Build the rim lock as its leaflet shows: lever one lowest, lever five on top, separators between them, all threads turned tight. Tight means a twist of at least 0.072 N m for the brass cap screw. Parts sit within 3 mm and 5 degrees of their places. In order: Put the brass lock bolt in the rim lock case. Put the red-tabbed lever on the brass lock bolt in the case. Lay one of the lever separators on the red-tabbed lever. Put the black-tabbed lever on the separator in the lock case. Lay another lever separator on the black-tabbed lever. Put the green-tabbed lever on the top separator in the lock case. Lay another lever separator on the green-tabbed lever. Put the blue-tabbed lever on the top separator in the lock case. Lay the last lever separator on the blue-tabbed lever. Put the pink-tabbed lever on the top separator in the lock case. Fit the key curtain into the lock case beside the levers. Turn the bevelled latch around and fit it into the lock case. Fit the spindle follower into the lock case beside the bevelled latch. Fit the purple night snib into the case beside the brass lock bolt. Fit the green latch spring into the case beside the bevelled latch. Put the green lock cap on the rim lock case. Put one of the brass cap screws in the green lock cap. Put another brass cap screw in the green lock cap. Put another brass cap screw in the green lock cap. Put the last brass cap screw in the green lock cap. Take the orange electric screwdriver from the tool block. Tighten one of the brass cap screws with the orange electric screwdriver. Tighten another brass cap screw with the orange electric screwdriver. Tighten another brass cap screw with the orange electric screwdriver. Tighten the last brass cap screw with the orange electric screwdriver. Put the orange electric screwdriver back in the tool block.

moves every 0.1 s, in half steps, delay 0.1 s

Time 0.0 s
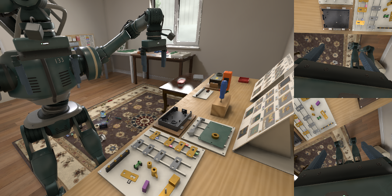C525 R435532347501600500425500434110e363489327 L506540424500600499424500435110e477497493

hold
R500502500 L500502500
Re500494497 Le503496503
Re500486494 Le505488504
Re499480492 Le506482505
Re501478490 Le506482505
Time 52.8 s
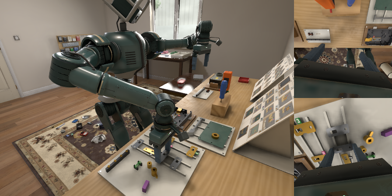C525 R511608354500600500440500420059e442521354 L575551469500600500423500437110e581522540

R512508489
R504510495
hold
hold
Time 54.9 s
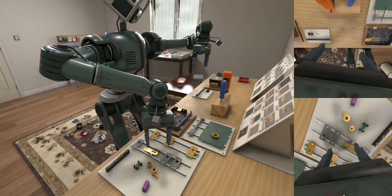C525 R505598360500599487400499495068e437517353 L575551469500600500423500437110e581522540

R472506523489580504500e516496500
R479516518492560503500e518504500
R484526512496538502500e513512501
R495528506
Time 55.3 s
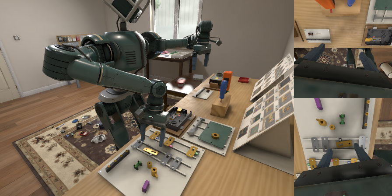C525 R500600364490598482411499546068e439517354 L575551469500600500423500437110e581522540

R499524502500504500500
R501514498
hold
R500502500
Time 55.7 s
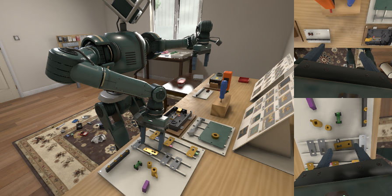C525 R500604365489598482413500549068e441519354 L575551469500600500423500437110e581522539

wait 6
R500502500
R500506497503502497500
R500510497
R500512497503500500500
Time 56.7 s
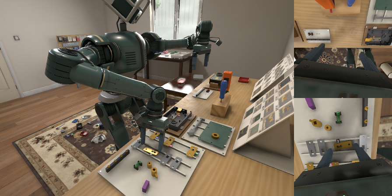C525 R500605364490598483413500550068e440519353 L575551469500600500423500437110e581522539

R500512500
R498512499
R498510499
R500510497
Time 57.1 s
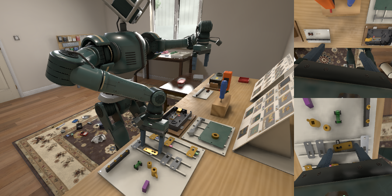C525 R499608364490598484413499549068e440520353 L575551469500600500423500437110e581522539

R500512497
R498512499
R498508499
hold
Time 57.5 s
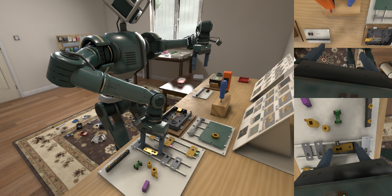C525 R499610364490598484413499549068e441521353 L575551469500600500423500437110e581522539

hold
R500500500
hold
R500500500501500498460
R500500500501500498460
R500500500500500500460
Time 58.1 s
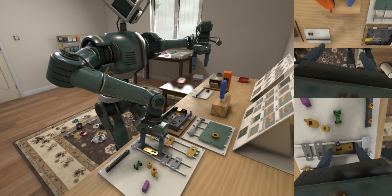C525 R499610364491598484413500550068e440521353 L575551469500600500423500437110e581522539

hold
hold
hold
R500500500500500500460
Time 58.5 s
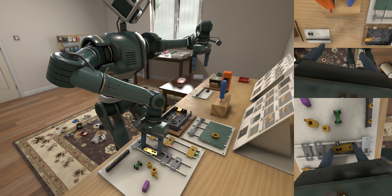C525 R499610364491598484413500549060e440522353 L575551469500600500423500437110e581522539

R500500500500500500490
R500500500500500500490
R500500500500500500490
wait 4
R500492500
R500480500
R500470500
R499468502
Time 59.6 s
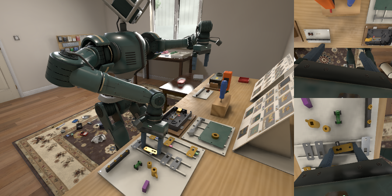C525 R499608364491598484413500550060e440521353 L575551469500600500423500437110e581522539

R500462500
R503462505500496500500
R521472534504476498500e514482502
R539486568507456498500
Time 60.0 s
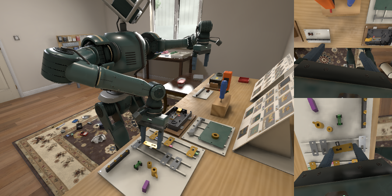C525 R499601364491598484413500549060e438518353 L575551469500600500423500437110e581522539

R550494586508444497500
R552498593510438498500
R552500593510438498500
R550502594511438499500e571498516
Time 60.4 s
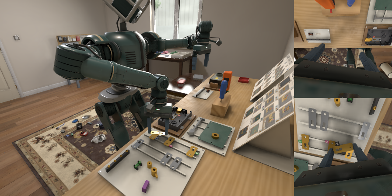C525 R509599380498599487401500513060e448516355 L575551469500600500423500437110e581522540

R550500594513438501500
R549500593511438502500
R549500593510438504500
R549500593510438504500
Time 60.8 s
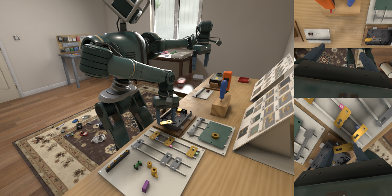C525 R519599400501600495405500468060e464517359 L575551469500600500423500437110e581522539

R549500593509440505500
R544500589509442505500
R536504571507452504500e560508541
R523510547505468504500 Le499496502
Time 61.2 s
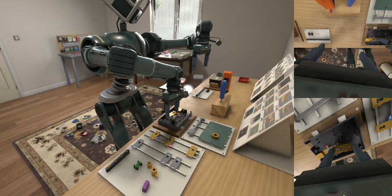C525 R530599420498600502428500430060e480520368 L575551469500600500423500437110e581522539

R512512523502484501500
hold
R501500498
hold
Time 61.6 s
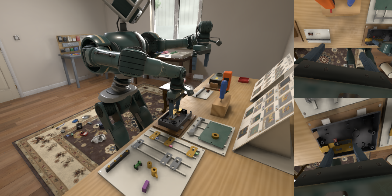C525 R533601426496600503440500420060e486522372 L575551469500600500423500437110e581522540

hold
hold
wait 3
R500502500
R500506500500500503500
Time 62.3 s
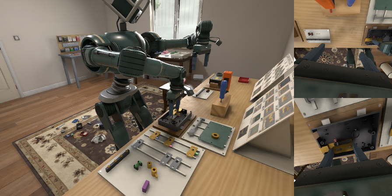C525 R533601426496600503440500420060e486522372 L575551469500600500423500437110e581522540

R500510500502502504500
R500512500
R500512500
R500510500
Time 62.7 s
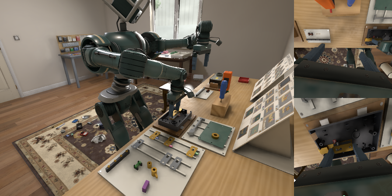C525 R533603426494600504439500421060e486523372 L575551469500600500423500437110e581522540

R500510500
R500512500
R500512500
R500510500
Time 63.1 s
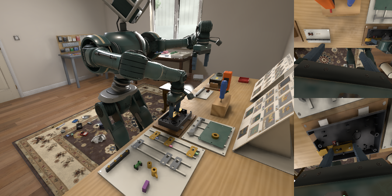C525 R533605426495600504439500421060e487525373 L575551469500600500423500437110e581522540

R500508500
hold
hold
hold
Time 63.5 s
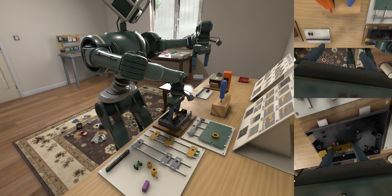C525 R533607426495600504439500421060e487526373 L575551469500600500423500437110e581522540

R500500500500500500510
R500500500500500500506
hold
hold
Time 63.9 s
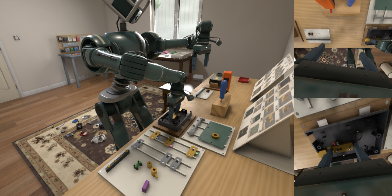C525 R533607426495600504439500421066e487526373 L575551469500600500423500437110e581522540

R500494500e505490504
R500486500
R500476500
R500470500
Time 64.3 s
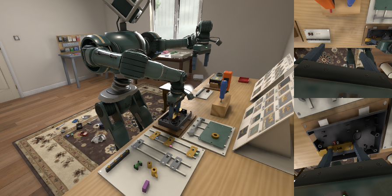C525 R533605426494600504439500421066e487524373 L575551469500600500423500437110e581522540

R488464487
R465462461
R445468439498498499500
R437484429
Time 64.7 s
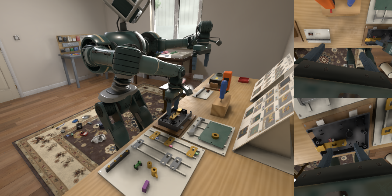C525 R528597421495600504439500421066e482520369 L575551469500600500423500437110e581522540

R436498428498500499500
R434502429498500499500
R434500429497500497500e407490464
R436500428e406490471
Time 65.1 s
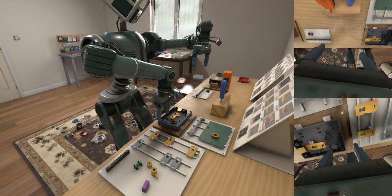C525 R514596406497600503439500420066e464517359 L575551469500600500423500437110e581522540

R436500428498500499500e399492476
R434500427498500499500
R434500427497500497500
R436502428497500497500
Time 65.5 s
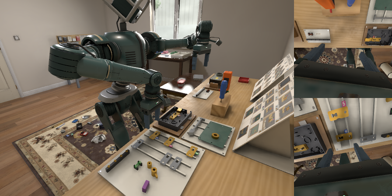C525 R500596390499600501439500420066e443516354 L575551469500600500423500437110e581522540

R442508433
R451516444
R463520460
R475520473
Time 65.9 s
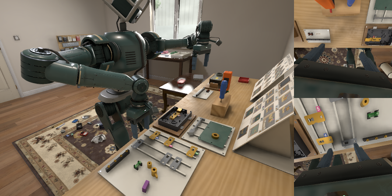C525 R489598377500600500440500420066e423518354 L575551469500600500423500437110e581522540

R488516484
R494510492
R497504497
hold
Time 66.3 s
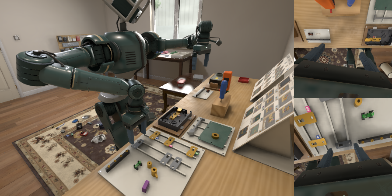C525 R486601374500600500440500420066e418520355 L575551469500600500423500437110e581522540

hold
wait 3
R500514500
R498528499
R497534500
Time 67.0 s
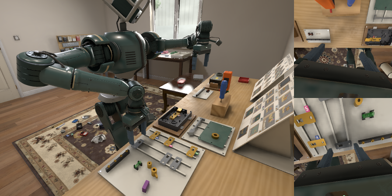C525 R486603374500600500440500420066e419520355 L575551469500600500423500437110e581522540

R498532499
R498522499498500499500
R500512500e503496500
hold
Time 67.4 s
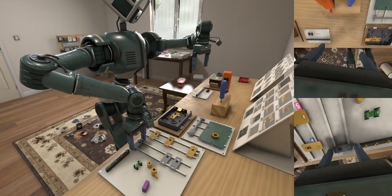C525 R485609374500600500439500420066e420522355 L575551469500600500423500437110e581522540

hold
hold
R500500500500500500460
R500500500500500500460
R500500500500500500460
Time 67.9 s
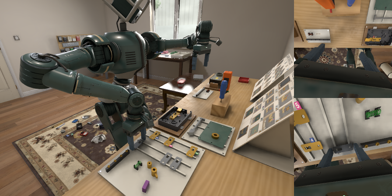C525 R486609374500600500440500420062e420522355 L575551469500600500423500437110e581522540

R500500500500500500490
R500500500500500500490
R500500500500500500490
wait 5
R500492500
R500482500
R500474500
